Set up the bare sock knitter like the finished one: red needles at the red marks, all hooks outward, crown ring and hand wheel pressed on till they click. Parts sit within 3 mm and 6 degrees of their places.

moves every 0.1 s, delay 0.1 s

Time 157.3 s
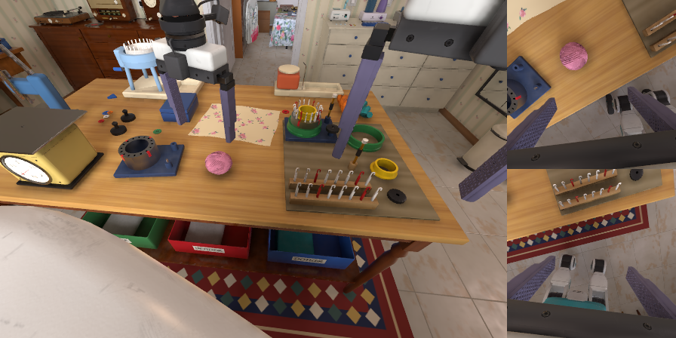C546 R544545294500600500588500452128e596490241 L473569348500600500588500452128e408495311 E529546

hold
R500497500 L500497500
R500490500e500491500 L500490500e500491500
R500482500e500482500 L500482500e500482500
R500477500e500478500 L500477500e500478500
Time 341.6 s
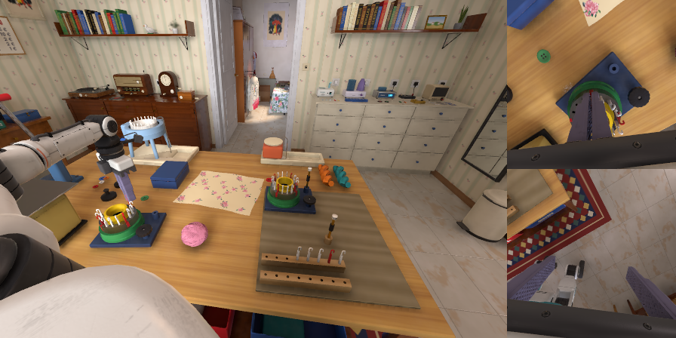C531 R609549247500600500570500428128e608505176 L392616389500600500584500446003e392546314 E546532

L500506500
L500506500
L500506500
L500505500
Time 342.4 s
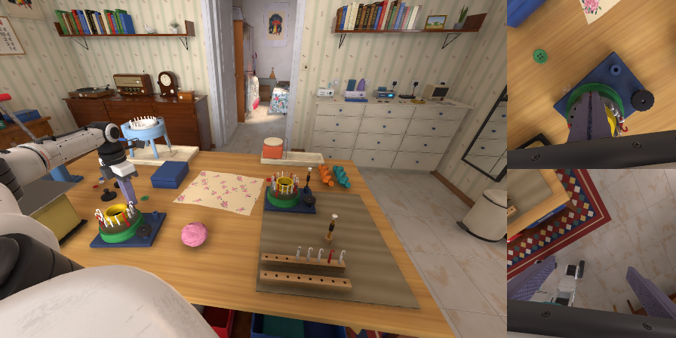C531 R609549247500600500570500428128e608505176 L392621389500600500584500446003e392546315 E546532

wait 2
L500500500500500500510
L500500500500500500505
L500498500
L500492500
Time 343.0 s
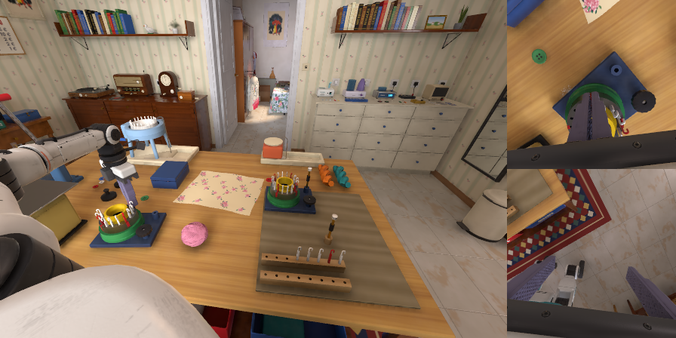C531 R609549247500600500570500428128e608505176 L392622389500600500584500446003e392546315 E546532

L500484500
L501477500
L502473499
L511474496
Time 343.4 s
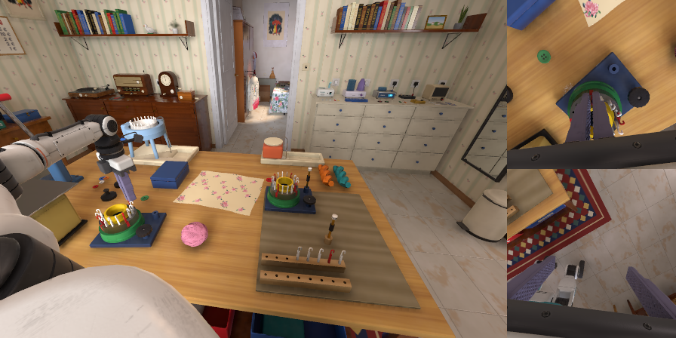C531 R609549247500600500570500428128e608505176 L393614390500600500584500446006e392545314 E546532

L522478493500501500516
L538483488500504500500e497504496
L549488484499508500500
L555491482499511500500
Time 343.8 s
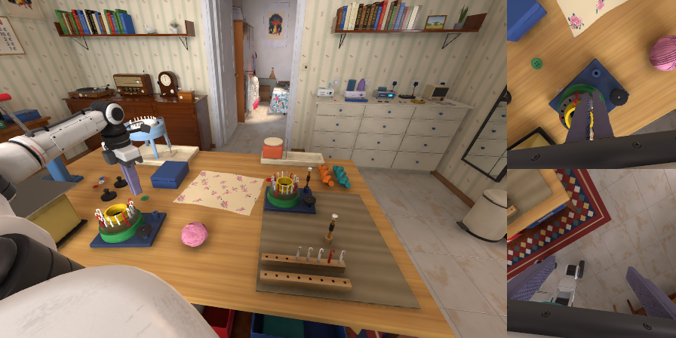C531 R609549247500600500570500428128e608505176 L405605385500600501582501442007e391546312 E546532

L559493481500514499500
L560495480500515499500
L560497480499515499500
L560499480499516499500
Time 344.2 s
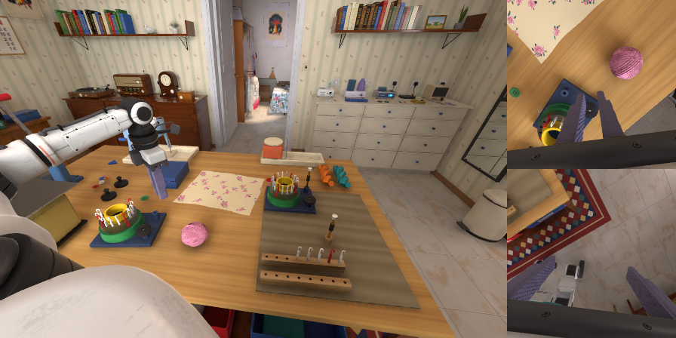C531 R609549247500600500570500428128e608505176 L430602377499600501568501427022e391545313 E546532

L561499480499516499500
L560499480499515500500
L560500481499515499500
L560501481499516499500
